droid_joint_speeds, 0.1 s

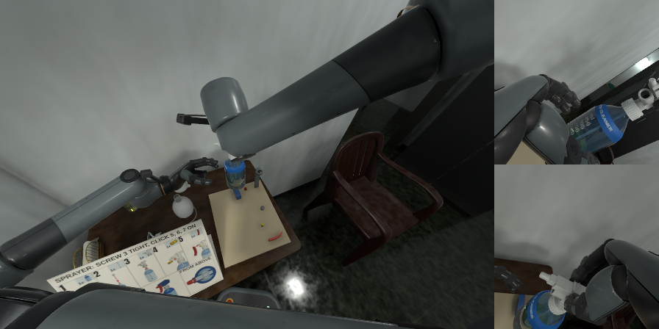R joints 131 38 -109 121 77 -61 116, 499 88 469, 4 2 -100, 100 -4 4, 12, tips 17 32 123, 25 60 125, 6 62 125, -13 55 122. L joints -13 66 -8 122 139 -23 11, 472 168 355, 3 -100 -8, -99 -4 13, 74, tips 17 -2 124, 28 -91 124, 6 -94 125, -13 -40 67. Torso joints 822. Base. Head 6 49. Camera 128 8 804, 66 7 -75, 10 -100 0

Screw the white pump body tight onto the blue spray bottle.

[0.00, 0.00, 0.00, 0.00, 0.00, 0.00, 0.00, 1.00, 0.009, -0.009, 0.008, 0.000, 0.000, 0.000, 0.000, 0.000, 0.000, 0.000, 0.016, 0.001, 0.13, 0.64, -0.19, 0.12, 0.02, -0.22, 0.55, 0.42, 0.000, -0.048, -0.003, -0.001, 0.037, -0.003, 0.000, 0.029, 0.000, 0.000, 0.000, 0.000, 0.000, 0.000, 0.000, 0.00, 0.00, 0.00]
